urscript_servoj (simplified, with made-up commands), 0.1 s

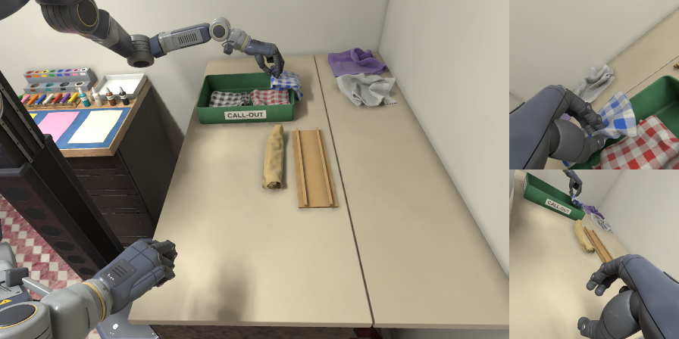R joints 87 36 -48 87 -91 105 111, 377 -359 123, 11 34 -93, 52 78 35, 38, tips 15 20 124, 24 73 126, 7 73 125, -10 40 66, -21 39 60. L joints 73 49 -70 82 54 -43 -8, 598 400 104, 34 -4 -94, -94 4 -34, 0, tips 13 -40 124, 23 -53 125, 6 -55 126, -10 -43 56, -22 -42 51. Torso joints 707. Base. Camera 602 -631 641, -8 71 -70, 100 4 -7
right: servoj([1.5228, 0.6349, -0.8412, 1.5201, -1.5893, 1.8410, 1.9367])
right: rq_move(154)
right: set_thumb([0.015, 0.020, 0.124])
right: set_index([0.024, 0.073, 0.126])
right: set_middle([0.007, 0.073, 0.125])
right: set_ring([-0.010, 0.040, 0.066])
right: set_little([-0.021, 0.039, 0.060])
left: servoj([1.2792, 0.8508, -1.2239, 1.4268, 0.9417, -0.7437, -0.1469])
left: rq_move(255)
left: set_thumb([0.013, -0.040, 0.124])
left: set_index([0.023, -0.053, 0.125])
left: set_middle([0.006, -0.055, 0.126])
left: set_ring([-0.010, -0.043, 0.056])
left: set_little([-0.022, -0.042, 0.051])
set_torso([0.707])
set_base([0.000, 0.000, 0.0000])

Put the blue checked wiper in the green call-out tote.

right: set_middle([0.006, 0.074, 0.125])
left: servoj([1.3041, 0.8318, -1.2336, 1.4467, 0.9373, -0.7470, -0.1571])
left: set_thumb([0.016, -0.057, 0.117])
left: set_index([0.021, -0.045, 0.122])
left: set_middle([0.006, -0.046, 0.121])
left: set_ring([-0.011, -0.042, 0.056])
left: set_little([-0.021, -0.041, 0.052])
